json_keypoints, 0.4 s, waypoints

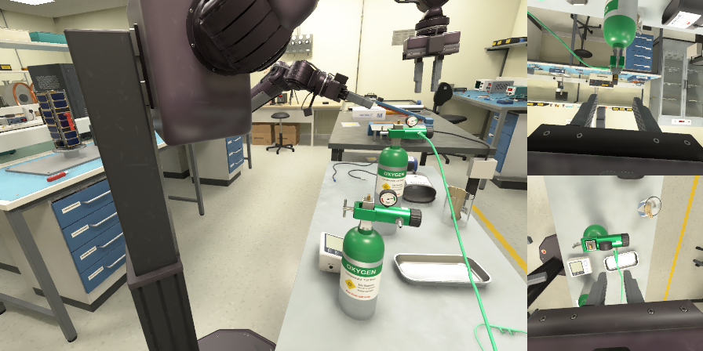R 603 -168 457, 0 -9 -100, 74 -66 6, 26. L 522 -53 419, 69 -61 -39, 66 75 0, 56. Base. Camera -98 -582 513, 43 82 -37, 88 -48 -5
{"right": {"points": [602.9, -156.8, 576.9, 586.0, -152.2, 455.9, 620.3, -182.8, 458.8]}, "left": {"points": [438.9, 20.8, 465.5, 546.8, -24.4, 419.0, 496.3, -81.1, 418.9]}, "base": [0.0, 0.0, 0.000]}

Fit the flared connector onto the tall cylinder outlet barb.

{"done": true}
